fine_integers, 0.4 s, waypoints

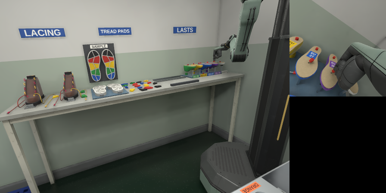R 213 -641 967, 24 -16 -96, 56 -78 28, 0, tips 27 53 96, 23 58 149, 8 52 90, -13 49 80. Base. Camera 292 1085 1111, 38 -87 -31, -92 -38 -7
21336,-64109,96673,27487,9087,2620,0,2733,5269,9646,2300,5835,14920,760,5225,8971,-1324,4859,8010,0,0,0

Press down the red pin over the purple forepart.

21310,-63777,93502,27562,9101,2618,0,2723,5334,9687,2302,5719,14915,758,5203,8978,-1315,4826,8019,7,0,1
